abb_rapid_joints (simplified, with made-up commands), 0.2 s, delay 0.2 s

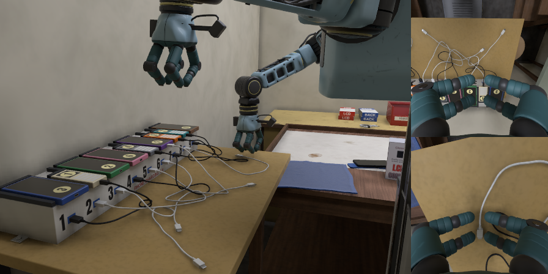R joints 51 74 -83 118 67 -70 -33, 351 -300 865, -3 1 -100, 17 99 0, 13, tips 19 -14 109, 19 15 109, -19 15 109, -19 -14 109. L joints 97 62 -81 130 98 -98 -21, 372 195 1127, 7 0 -100, -1 100 0, 12, tips 19 15 109, 19 -14 109, -19 -14 109, -19 14 109. Torso joints 780. Base. Camera 79 779 1199, 36 -90 -24, -93 -37 -1
T_ROB_R: MoveAbsJ [51.2,74.2,-83.0,118.3,67.1,-69.7,-32.9], v10, fine, tool0;
T_ROB_R: g_MoveTo 12.8;
T_ROB_R: Set_thumb [18.6,-14.3,108.9];
T_ROB_R: Set_index [18.6,14.7,109.1];
T_ROB_R: Set_middle [-18.6,14.9,109.0];
T_ROB_R: Set_ring [-18.6,-14.4,109.1];
T_ROB_L: MoveAbsJ [96.9,62.0,-80.8,129.8,98.5,-98.0,-21.1], v10, fine, tool0;
T_ROB_L: g_MoveTo 12.3;
T_ROB_L: Set_thumb [18.6,14.5,109.0];
T_ROB_L: Set_index [18.6,-14.0,109.2];
T_ROB_L: Set_middle [-18.6,-14.0,108.8];
T_ROB_L: Set_ring [-18.6,14.3,108.9];
Set_torso [780.1];
Set_base [0.0,0.0,0.0];

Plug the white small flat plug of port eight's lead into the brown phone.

T_ROB_R: MoveAbsJ [49.0,72.0,-84.0,115.1,64.9,-67.1,-30.6], v80, fine, tool0;
T_ROB_R: g_MoveTo 12.5;
T_ROB_R: Set_thumb [18.6,-13.8,109.1];
T_ROB_R: Set_index [18.6,14.8,109.1];
T_ROB_R: Set_middle [-18.6,15.4,108.7];
T_ROB_R: Set_ring [-18.6,-14.3,109.2];
T_ROB_L: g_MoveTo 12.6;
T_ROB_L: Set_thumb [18.6,14.6,109.4];
T_ROB_L: Set_index [18.6,-14.2,109.4];
T_ROB_L: Set_middle [-18.6,-14.2,109.2];
T_ROB_L: Set_ring [-18.6,14.5,109.3];
